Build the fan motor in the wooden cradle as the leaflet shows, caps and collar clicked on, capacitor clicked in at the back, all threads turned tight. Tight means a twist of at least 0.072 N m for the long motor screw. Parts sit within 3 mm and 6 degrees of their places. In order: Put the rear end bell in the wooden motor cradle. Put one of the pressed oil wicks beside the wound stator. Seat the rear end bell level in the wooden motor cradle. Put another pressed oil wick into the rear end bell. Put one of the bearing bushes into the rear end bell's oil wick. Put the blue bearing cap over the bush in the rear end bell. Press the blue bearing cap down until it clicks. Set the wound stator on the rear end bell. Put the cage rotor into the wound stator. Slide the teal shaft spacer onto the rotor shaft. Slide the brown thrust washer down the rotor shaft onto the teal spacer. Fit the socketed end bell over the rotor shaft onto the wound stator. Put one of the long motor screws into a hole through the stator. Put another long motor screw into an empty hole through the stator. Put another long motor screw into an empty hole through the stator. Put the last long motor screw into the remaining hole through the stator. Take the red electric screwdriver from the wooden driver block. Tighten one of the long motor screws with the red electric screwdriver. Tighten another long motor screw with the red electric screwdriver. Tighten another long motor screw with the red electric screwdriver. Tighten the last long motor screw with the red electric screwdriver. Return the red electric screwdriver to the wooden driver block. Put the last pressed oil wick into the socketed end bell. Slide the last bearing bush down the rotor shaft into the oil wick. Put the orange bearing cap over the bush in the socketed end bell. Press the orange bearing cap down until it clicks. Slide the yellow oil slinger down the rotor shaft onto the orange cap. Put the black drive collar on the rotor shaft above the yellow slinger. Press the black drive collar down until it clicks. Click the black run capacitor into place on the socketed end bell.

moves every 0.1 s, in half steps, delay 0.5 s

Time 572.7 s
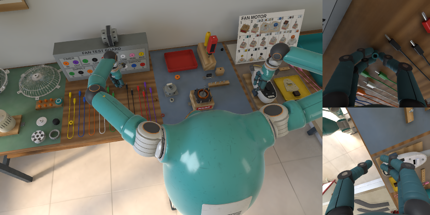C559 R621717412500600500519500598017t500483646i512517647m488517647e678652364 L428762449500600500576500435006t500513645i512486647m488493646e427688376

L514468496
L541452491
L570446485
L589450480
L600460478
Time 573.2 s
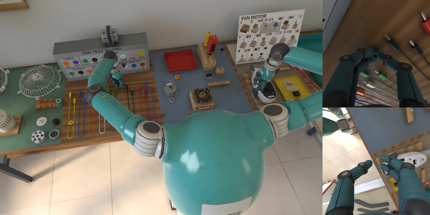C559 R621717412500600500519500598017t500483646i512517647m488517647e678652364 L428762449500600500576500435005t500512645i512486647m488493646e427688376

L604464478498500501500
L606464477
L603464476e519480519
L604464478e523480526
L606464477i500505498e528484530
